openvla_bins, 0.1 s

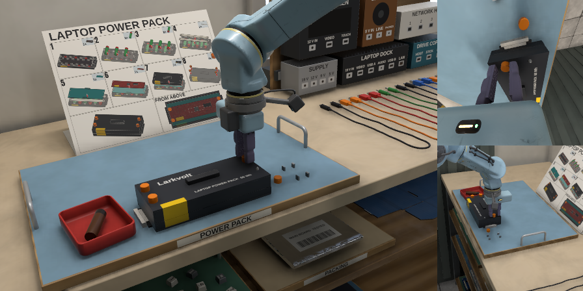R 52 16 780, 7 91 41, 45 34 -83, 22. Base. Camera 416, -6 -91 -42

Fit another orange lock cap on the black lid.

128 127 127 128 128 128 102 128 128 128
